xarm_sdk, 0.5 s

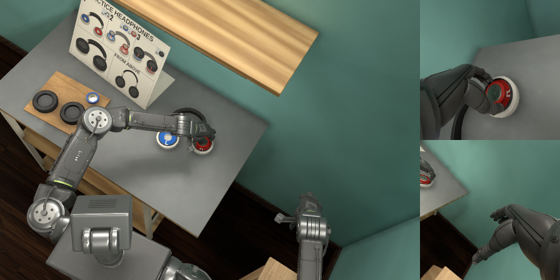R 402 -415 1187, 0 0 -100, 100 0 0, 81, tips 13 -10 103, 18 89 104, 3 90 105, -11 90 102, -24 88 86. L 607 -39 901, 0 0 -100, -76 65 0, 51, tips 14 -7 105, 20 -71 106, 5 -71 105, -8 -36 47, -18 -35 43. Base. Camera -41 -186 2341, 42 8 -91, 41 -90 11
right.set_servo_cartesian([401.7, -415.2, 1187.5, -179.9, -0.1, 90.0])
right.set_gripper_position(850)
right.move_thumb(12.5, -10.3, 103.3)
right.move_index(17.8, 89.0, 104.3)
right.move_middle(3.3, 89.6, 105.3)
right.move_ring(-10.6, 89.9, 102.2)
right.move_little(-23.7, 87.8, 85.8)
left.set_servo_cartesian([607.0, -39.3, 901.3, 180.0, 0.0, -130.7])
left.set_gripper_position(540)
left.move_thumb(14.1, -7.3, 104.6)
left.move_index(20.2, -70.8, 105.5)
left.move_middle(5.1, -71.3, 105.1)
left.move_ring(-8.2, -36.0, 47.2)
left.move_little(-18.4, -35.1, 42.9)
base.move(0.0, 0.0, 0.0)

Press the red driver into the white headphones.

right.set_servo_cartesian([401.6, -415.3, 1187.6, -179.9, -0.1, 90.0])
left.set_servo_cartesian([586.5, -22.6, 914.0, 180.0, 0.0, -130.6])
left.set_gripper_position(571)
left.move_thumb(13.5, -6.1, 104.5)
left.move_index(20.2, -72.0, 105.5)
left.move_middle(5.1, -73.3, 105.1)
left.move_ring(-8.2, -34.9, 51.1)
left.move_little(-18.2, -33.5, 47.9)
